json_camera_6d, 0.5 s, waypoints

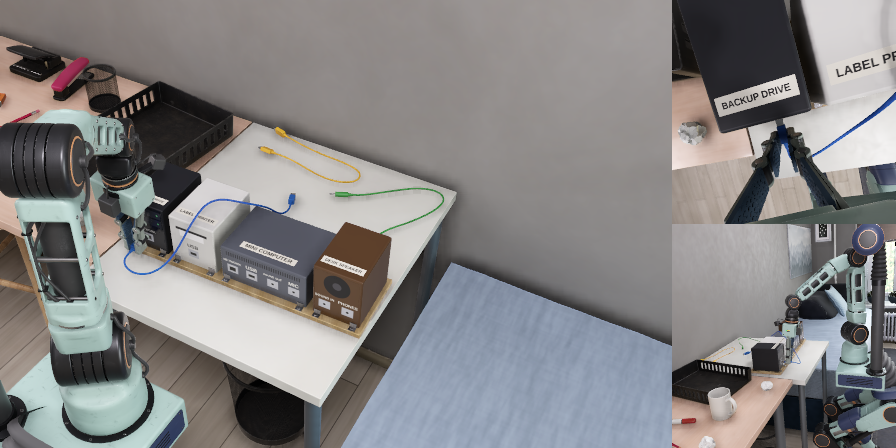R -397 35 1448, -7 65 76, 89 38 -25, 12. Base. Camera 1815, 4 -75 -66
{"arm": {"position": [-0.397, 0.035, 1.448], "rotation": [0.448, -0.660, 0.603, 0.891, 0.381, -0.245], "gripper": 0.012}, "base": [0.000, 0.000, 0.000]}

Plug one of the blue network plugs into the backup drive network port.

{"arm": {"position": [-0.393, 0.035, 1.454], "rotation": [0.449, -0.661, 0.601, 0.891, 0.381, -0.246], "gripper": 0.004}, "base": [0.000, 0.000, 0.000]}
